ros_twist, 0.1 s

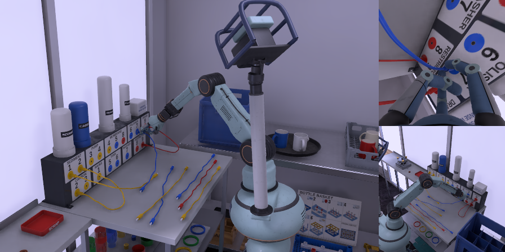R 675 -265 135, 71 0 -70, 70 0 71, 22, tips 0 28 102, 13 8 145, -12 7 144. Base. Camera -283 1545 889, 33 -88 -33, -93 -36 2

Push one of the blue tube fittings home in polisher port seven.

twist: {linear: {x: 0.000, y: 0.000, z: 0.000}, angular: {x: 0.00, y: 0.00, z: 0.00}}
gripper: {position: 0.002}
thumb: {thumb_x: 0.000, thumb_y: 0.000, thumb_z: 0.000}
index: {index_x: -0.037, index_y: -0.024, index_z: -0.024}
middle: {middle_x: 0.042, middle_y: -0.023, middle_z: -0.027}
cmd_vel: {linear: {x: 0.000, y: 0.000}, angular: {z: 0.00}}
